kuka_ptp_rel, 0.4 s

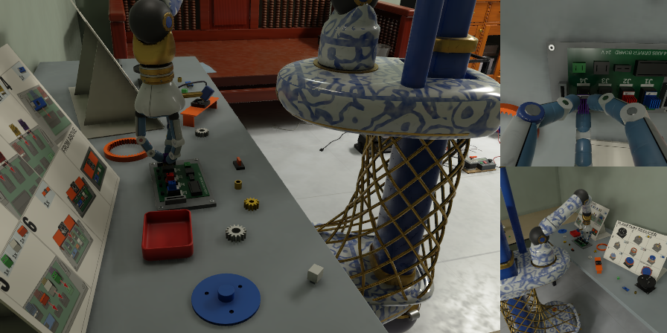R joints -11 56 40 91 -42 50 -11, 456 316 48, -4 0 -100, 21 98 -1, 9, tips 0 -14 147, 11 7 147, -10 5 146. Torso joints 504. Base. Camera 290 1082 427, 0 -89 -46, -100 -1 3

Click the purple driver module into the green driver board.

PTP_REL {A1 -1.09, A2 1.94, A3 -0.34, A4 -3.26, A5 1.00, A6 3.31, A7 -0.62}
GRIP(0.0)
SET_middle({middle_x -0.3, middle_y 0.6, middle_z 1.0})
